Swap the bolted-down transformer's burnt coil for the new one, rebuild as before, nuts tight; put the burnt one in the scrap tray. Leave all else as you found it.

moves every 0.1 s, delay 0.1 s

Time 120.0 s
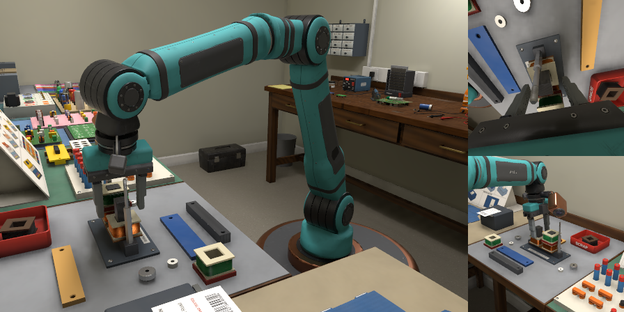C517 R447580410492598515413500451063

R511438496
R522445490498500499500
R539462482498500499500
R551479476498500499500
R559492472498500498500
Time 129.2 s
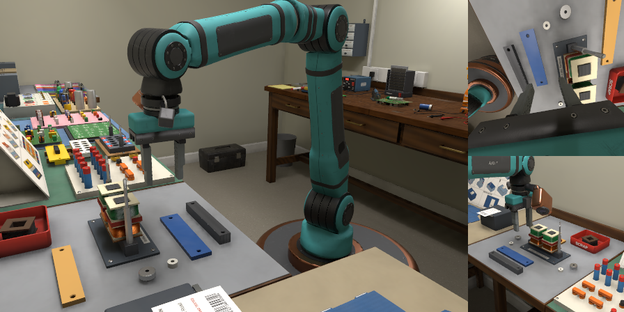C517 R469570420498600503413500451050

R548537526498499498500
R534544519498500498500
R520542512
R509530505
R503516502
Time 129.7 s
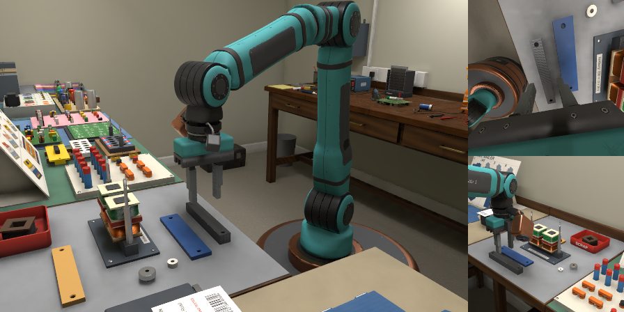C517 R485584428500600500413500451043

R501505501500500500497
hold
hold
hold
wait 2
R500509501
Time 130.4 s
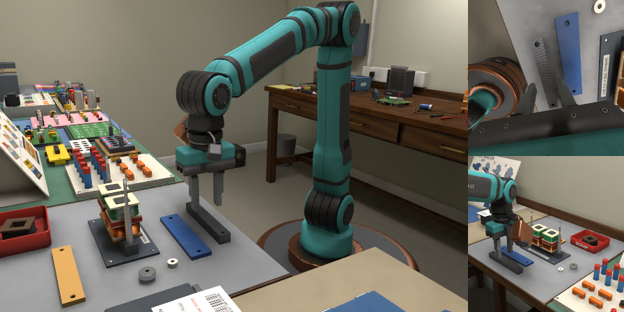C517 R486588429500600500413500451040

R500518501
R500525501
R500523500
R501516501
hold
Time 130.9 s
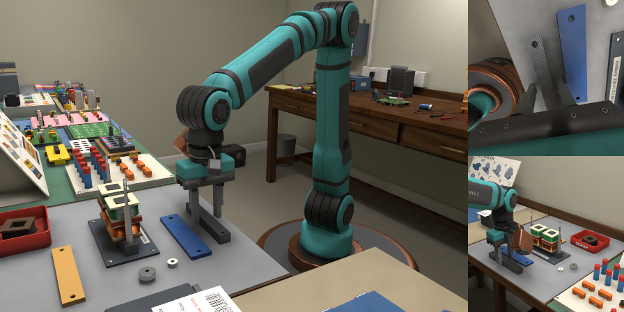C517 R486596429500600500413501451040

hold
hold
R500499500500500500478
hold
hold
hold
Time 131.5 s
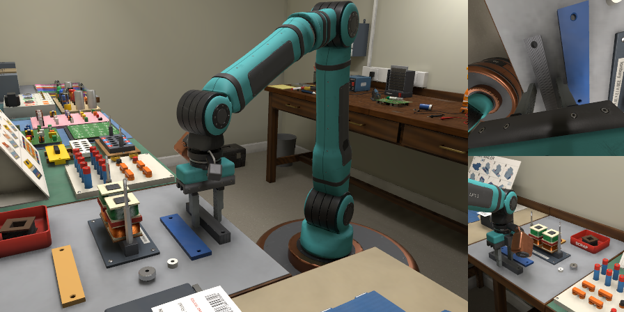C517 R486598429500600500413501451040

hold
hold
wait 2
R501495501500500500493
R501490501
R501476501
